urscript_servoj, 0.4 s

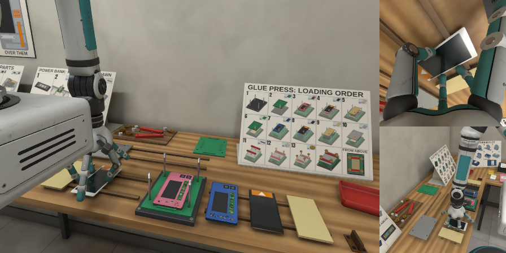R joints -10 35 138 1 7 -80, 379 60 23, 0 0 -100, 1 100 0, 61, tips 0 -37 146, 110 -36 131, 23 32 146, -23 33 146, -108 -35 133. Torso joints 737. Base. Camera -93 -298 361, 93 19 -32, 22 -98 4
servoj([-0.1812, 0.6099, 2.4053, 0.0184, 0.1260, -1.3993])
rq_move(156)
set_thumb([0.000, -0.037, 0.146])
set_index([0.110, -0.036, 0.131])
set_middle([0.023, 0.032, 0.146])
set_ring([-0.023, 0.033, 0.146])
set_little([-0.108, -0.035, 0.133])
set_torso([0.737])
set_base([0.000, 0.000, 0.0000])

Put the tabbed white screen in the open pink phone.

servoj([-0.1795, 0.5981, 2.4089, 0.0286, 0.1340, -1.4118])
rq_move(181)
set_thumb([0.000, -0.028, 0.144])
set_index([0.100, -0.033, 0.140])
set_middle([0.018, 0.025, 0.145])
set_ring([-0.018, 0.025, 0.144])
set_little([-0.098, -0.032, 0.140])
set_base([0.000, 0.000, -0.0001])
